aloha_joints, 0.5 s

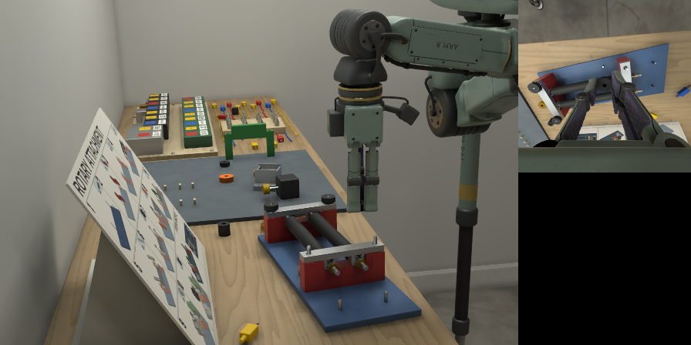R joints -86 113 83 78 68 101 -161, 632 385 129, 0 -1 -100, 25 97 -1, 23. Torso joints 591. Base. Camera 1058 1336 483, -26 -92 -29, -96 29 -5
[-1.501, 1.967, 1.445, 1.358, 1.189, 1.765, -2.811, 0.19, 0.591, 0.000, 0.000, 0.000]

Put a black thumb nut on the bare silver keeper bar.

[-1.498, 1.944, 1.504, 1.270, 1.229, 1.738, -2.843, 0.14, 0.591, 0.000, 0.000, 0.000]
